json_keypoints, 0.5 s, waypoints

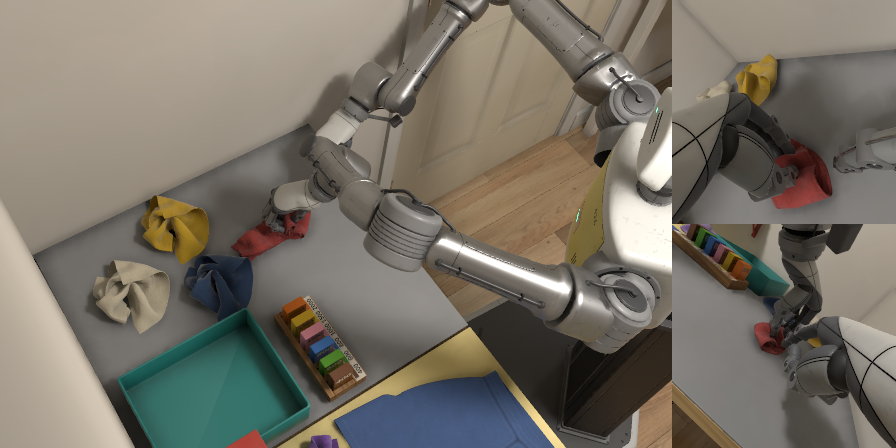R 672 -96 30, 15 30 -94, 43 84 34, 0, tips 27 86 101, 32 119 131, 5 44 71, -10 41 63. L 713 38 28, 2 1 -100, -96 -30 -2, 14, tips 17 -38 132, 24 -66 134, 6 -71 134, -11 -67 131. Base. Camera 452 919 1504, 9 -52 -85, -96 -26 6
{"right": {"points": [653.9, -132.0, 143.3, 667.6, -104.0, 27.0, 676.1, -87.2, 33.8], "thumb": [27.3, 85.7, 101.5], "index": [31.5, 118.7, 131.1], "middle": [5.4, 43.6, 70.5], "ring": [-10.4, 40.9, 63.2]}, "left": {"points": [710.9, 36.9, 147.7, 697.1, 32.9, 27.3, 729.6, 43.0, 28.1], "thumb": [16.7, -38.2, 132.0], "index": [24.2, -65.5, 134.2], "middle": [6.2, -71.2, 134.5], "ring": [-11.5, -66.9, 131.4]}, "base": [0.0, 0.0, 0.000]}

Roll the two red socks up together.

{"right": {"points": [653.9, -132.0, 143.3, 667.6, -104.1, 26.9, 676.1, -87.3, 33.7], "thumb": [27.6, 85.8, 102.0], "index": [31.6, 118.7, 131.1], "middle": [5.8, 43.4, 70.0], "ring": [-10.4, 41.0, 63.1]}, "left": {"points": [710.9, 36.2, 146.7, 694.8, 31.5, 26.3, 732.0, 43.0, 27.2], "thumb": [15.7, -34.2, 134.0], "index": [24.2, -67.5, 135.2], "middle": [6.2, -70.2, 135.5], "ring": [-11.5, -64.5, 131.4]}}
